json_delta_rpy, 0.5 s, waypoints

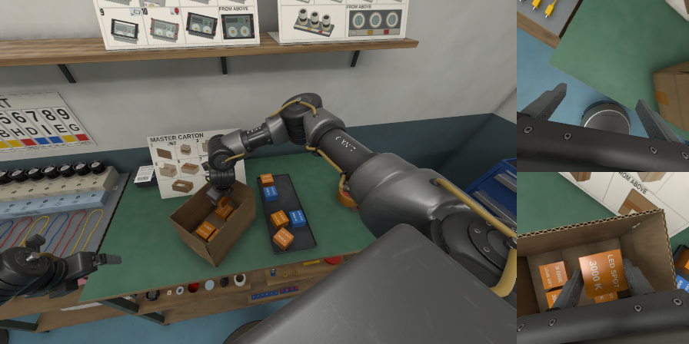R 600 -133 152, 37 1 -93, 46 -87 17, 60. L 485 270 202, 31 -10 -94, -3 -99 10, 110. Base. Head -29 45. Camera 122 -39 755, 61 -34 -71, -49 -87 0

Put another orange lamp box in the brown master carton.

{"right": {"position": {"x": -0.5, "y": -0.8, "z": -69.8}, "rotation": {"roll": 0.1, "pitch": -0.2, "yaw": 0.0}, "grip": 0.66}, "left": {"position": {"x": 0.0, "y": -0.4, "z": 0.5}, "rotation": {"roll": 0.1, "pitch": 0.1, "yaw": -0.1}}}
